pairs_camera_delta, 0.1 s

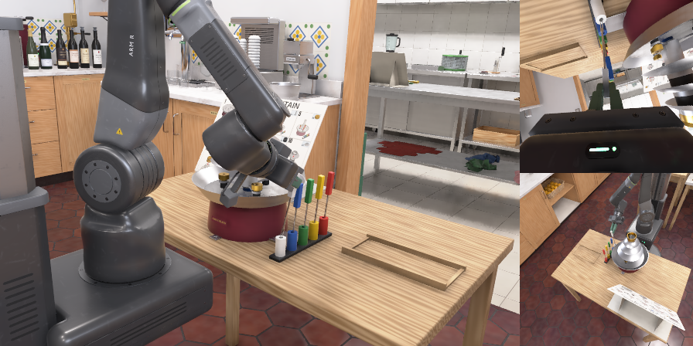R 63 13 919, 48 29 83, -72 -41 56, 11. Base. Camera 1219, 3 -96 -29

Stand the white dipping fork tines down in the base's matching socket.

position x=+0 y=+1 z=+0 rotation rx=-0.8 ry=-0.1 rz=-0.7 grip=-11 | base forward=+0 left=+0 turn_left=+0.0
